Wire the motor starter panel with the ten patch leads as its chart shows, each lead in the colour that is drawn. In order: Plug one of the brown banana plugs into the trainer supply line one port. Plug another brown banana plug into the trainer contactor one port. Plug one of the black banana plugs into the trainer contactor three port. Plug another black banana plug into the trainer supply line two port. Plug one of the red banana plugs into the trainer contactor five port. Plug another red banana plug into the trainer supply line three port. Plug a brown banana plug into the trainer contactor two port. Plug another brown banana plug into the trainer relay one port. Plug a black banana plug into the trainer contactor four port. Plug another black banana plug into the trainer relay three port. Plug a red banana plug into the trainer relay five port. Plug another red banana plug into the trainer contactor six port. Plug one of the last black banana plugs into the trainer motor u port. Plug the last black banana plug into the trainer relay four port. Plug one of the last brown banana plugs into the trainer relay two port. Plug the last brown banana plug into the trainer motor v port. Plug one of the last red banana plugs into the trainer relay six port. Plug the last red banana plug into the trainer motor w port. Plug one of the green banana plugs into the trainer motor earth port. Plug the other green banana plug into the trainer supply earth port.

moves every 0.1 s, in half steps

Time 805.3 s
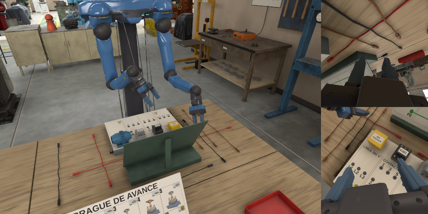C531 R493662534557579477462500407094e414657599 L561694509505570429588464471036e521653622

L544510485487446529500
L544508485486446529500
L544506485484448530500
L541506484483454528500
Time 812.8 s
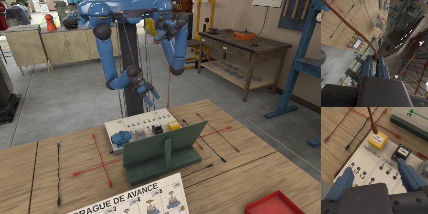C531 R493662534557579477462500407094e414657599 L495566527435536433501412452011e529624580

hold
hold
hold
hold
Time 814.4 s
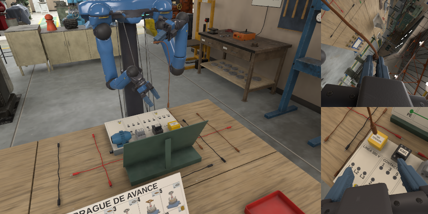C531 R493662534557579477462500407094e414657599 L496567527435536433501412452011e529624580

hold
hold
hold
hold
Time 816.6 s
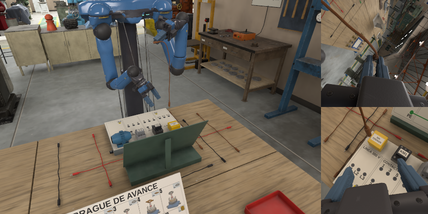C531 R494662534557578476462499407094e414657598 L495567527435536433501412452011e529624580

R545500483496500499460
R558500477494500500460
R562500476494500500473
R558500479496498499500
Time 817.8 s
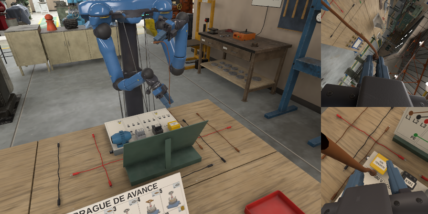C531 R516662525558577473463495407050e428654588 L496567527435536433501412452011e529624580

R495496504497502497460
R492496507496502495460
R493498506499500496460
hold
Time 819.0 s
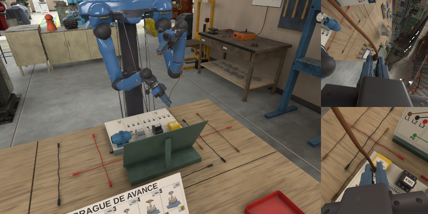C531 R515662526560575471462495408011e426654589 L500584524444544430480411460011e526632587

R490502503507500504500 L532618495492504450500
R478506504515502508500 L534622501493506448500
R470508505520502511500 L534622509497510445500
R464510506522500512500 L532620518500514444500
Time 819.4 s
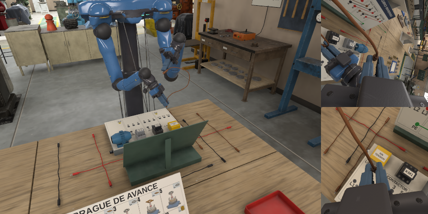C531 R510663527554582480461503408011e427654587 L507611525461561431443425466011e521644601

R459512508527500515500 L532618524505518444500
R457514508530500516500 L536618529509522443500
R458520506530498516500 L537616533513526444500
R461528503530498516500 L535614534516528447500
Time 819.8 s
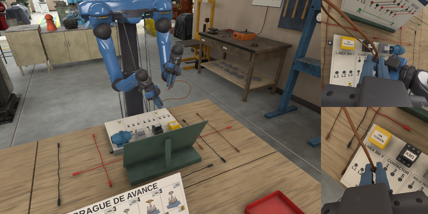C531 R500668528544590500461519410011e428652583 L515638532479578441413458475011e516651615

R473540500525498514500 L531614537520530453500
R486556496517500508500 L526614540523530458500
R495564497502500501500 L513610551523526471500
R498562501490500495500 L495606562522520483500
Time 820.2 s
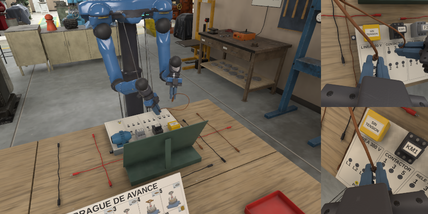C531 R497680527540591508461525412011e427652581 L520663542491591459401486491011e512655628

R497552505481502491500 L482602568517510493500
R498540507474502489500 L475596564508504498500
R498528507472500489500 L478586546492500494500
R495518506476500490500 L487576527476498488500
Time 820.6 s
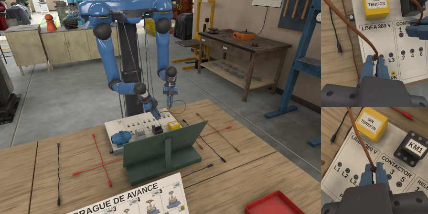C531 R497689529547588491461512408011e420656592 L515684553495591460401492494011e507658648

R495510504478500490500 L494554514469498488500
R497508503481500491500 L497530511469500488500
R497504503484500494500 L498512509474502489500
R497502503486500496500 L498502507479502492500
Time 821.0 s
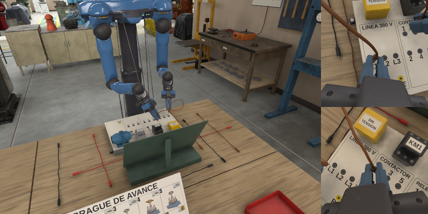C531 R496690530552583479462501408011e414657599 L514690556502581442400499496011e505655668

L499500504486500496500
hold
hold
hold
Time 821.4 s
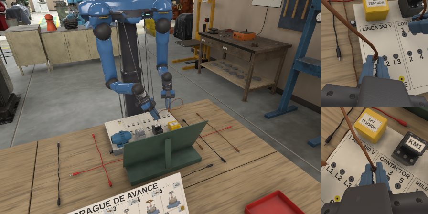C531 R496690530552582478462499408011e412657601 L514690556503579438400500495011e505654672

hold
hold
hold
R499508502494500485500 L501510502
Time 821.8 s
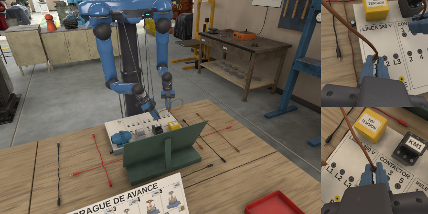C531 R496690529554581477462499408011e412657601 L514691556503579438400500495011e505654671

R495518504490500474500 L499520504
R495520504493500481500 L499522502
R497516503 L498518501
R500514500499500498500 L500514500
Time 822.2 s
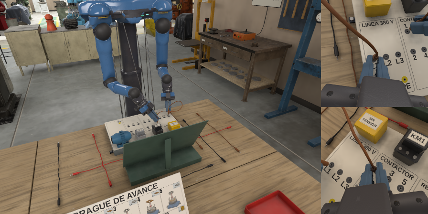C531 R495695530562574474462500407011e407658606 L514695557503579438400500495011e505654672

R501514498 L502514499
R500512500 L502512499
R498508501 L500508500
R501508502
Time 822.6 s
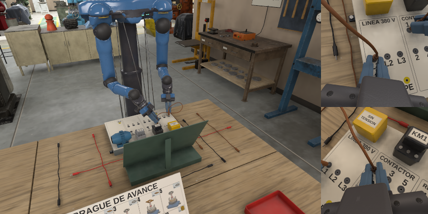C531 R495697530563573474462499408011e407658607 L514697557503578438400500495011e505654673

hold
L500504500502500499500
hold
hold
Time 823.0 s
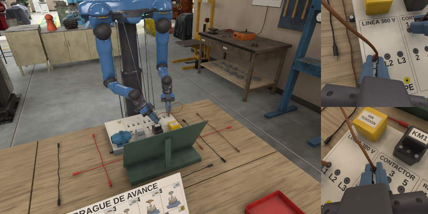C531 R495697530563573474462499408011e407658607 L514697557503578438400501495011e505654673

R501512502 L500514500
R501520502 L500522500
R501524502 L500522500
R501526502 L500526500
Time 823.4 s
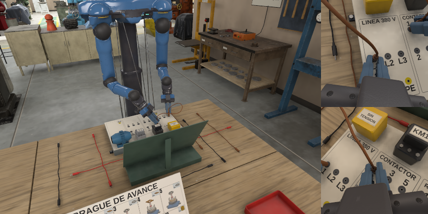C531 R495698530564572473462499408011e407657607 L514699557504577437400501495011e505654673

hold
hold
R501512502 L501512502
R501506502 L501506502
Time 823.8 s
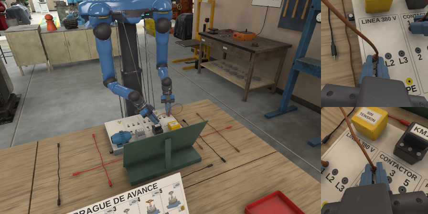C531 R495699530563573473462499408011e407658607 L514700557504577437400501495011e505654673

hold
hold
R500500500500500500500 L500500500500500500500
hold
hold
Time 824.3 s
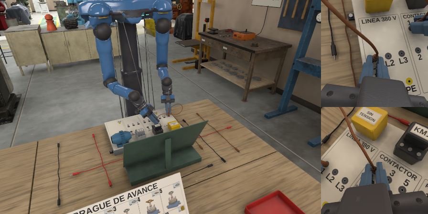C531 R495699530563573474462499408011e407658607 L514700557503578437400500495011e505654673

hold
R500500500500500500510 L500500500500500500510
hold
hold
hold
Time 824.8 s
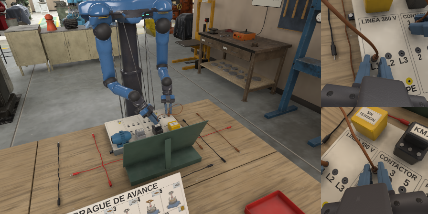C531 R495699530563573474462500408021e407658607 L514700557503578437400500495021e505654673

hold
hold
R500498500 L500498500
R489478505 L499478513502500499500
R473454514501500502500 L501454525
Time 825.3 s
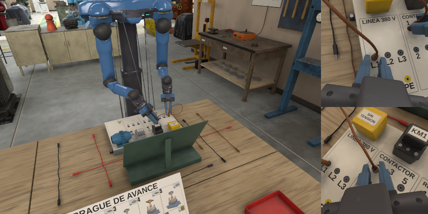C531 R493696531563573474462500408021e406658607 L514696558503578438400501495021e505654674

R451452533502500506500 L509440539501504487500
R432462547499500511500 L520436546499508473500
R434462517495508510500 L515438531494514466500
R444454466487516506500 L502444508494520464500
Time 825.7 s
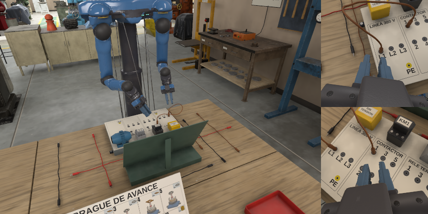C531 R480686535557576469458494409021e400657616 L517682566514575435402521504021e505651682

R461456445487518504500 L495450491494520466500
R474464447490514503500 L492458488494516473500
R486478465494508502500 L493472492497510484500
R494490487498504499500
